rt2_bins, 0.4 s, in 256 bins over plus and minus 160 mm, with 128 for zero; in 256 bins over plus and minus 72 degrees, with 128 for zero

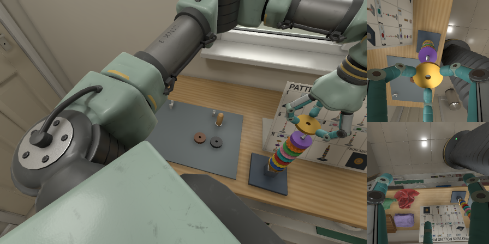R 385 -401 464, 0 0 -100, 0 100 0, 142, tips 0 -82 147, 71 41 147, -71 41 147. L 491 44 334, 0 1 -100, -36 -93 0, 49, tips 0 33 136, 28 -16 135, -28 -16 135. Base. Head 48 52. Camera 76 54 693, 40 45 -79, 74 -67 0

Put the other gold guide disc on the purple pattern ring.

0 128 128 128 128 128 128 0 128 128 128 128 128 128 128 128 128 136 119 107 128 128 128 193 128 127 127 129 128 128 128 128 128 128 128 128 128 128
